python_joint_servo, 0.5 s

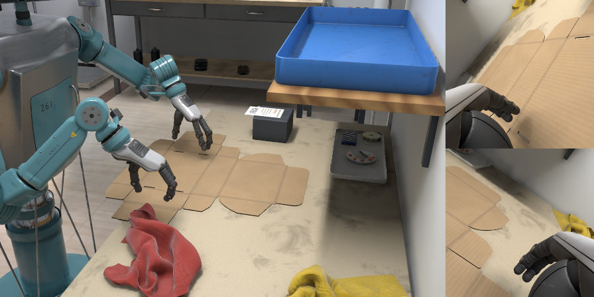R joints 43 33 -18 118 34 -97 39, 541 -235 76, 0 16 -99, 100 -6 -1, 60, tips 15 8 124, 21 83 126, 4 83 125. L joints 53 29 -45 118 34 -91 35, 512 108 43, -1 1 -100, -93 37 2, 96, tips 15 12 123, 21 -106 124, 4 -106 125. Torso joints 227. Base. Camera 931 -1084 621, -23 87 -43, 97 26 -1
right.servo_j([0.752, 0.582, -0.313, 2.058, 0.601, -1.687, 0.673])
right.gripper.move(0.060)
right.move_thumb(0.015, 0.008, 0.124)
right.move_index(0.021, 0.083, 0.126)
right.move_middle(0.004, 0.083, 0.125)
left.servo_j([0.933, 0.511, -0.785, 2.061, 0.597, -1.589, 0.608])
left.gripper.move(0.096)
left.move_thumb(0.015, 0.012, 0.123)
left.move_index(0.021, -0.106, 0.124)
left.move_middle(0.004, -0.106, 0.125)
torso.move(0.227)
base.move(0.000, 0.000, 0.000)

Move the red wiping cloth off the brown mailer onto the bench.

right.servo_j([0.741, 0.702, -0.297, 2.004, 0.618, -1.627, 0.507])
right.gripper.move(0.058)
right.move_thumb(0.015, 0.010, 0.124)
right.move_index(0.021, 0.083, 0.125)
right.move_middle(0.004, 0.084, 0.125)
left.servo_j([1.125, 0.269, -1.074, 1.945, 0.584, -1.671, 0.290])
left.move_middle(0.003, -0.106, 0.125)
